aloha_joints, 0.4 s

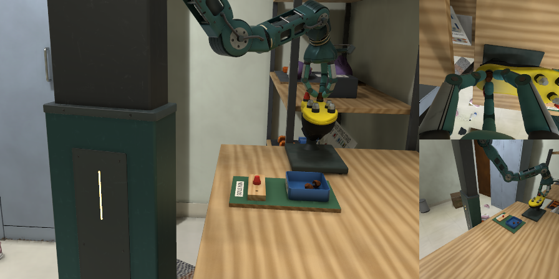R joints 47 31 80 24 -72 144, 486 -367 1014, 8 -7 -99, -98 18 -10, 16, tips 0 -16 151, 15 9 152, -14 8 152. Torso joints 814. Base. Camera -880 -432 1207, 93 28 -25, 29 -96 1
[0.816, 0.544, 1.393, 0.419, -1.256, 2.505, 0.11, 0.000, -0.016, 0.151, 0.015, 0.009, 0.152, -0.014, 0.008, 0.152, 0.814, 0.000, 0.000, 0.000]

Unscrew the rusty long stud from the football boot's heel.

[0.814, 0.545, 1.390, 0.419, -1.256, 2.501, 0.09, 0.000, -0.014, 0.152, 0.011, 0.007, 0.152, -0.012, 0.007, 0.153, 0.814, 0.000, 0.000, 0.000]
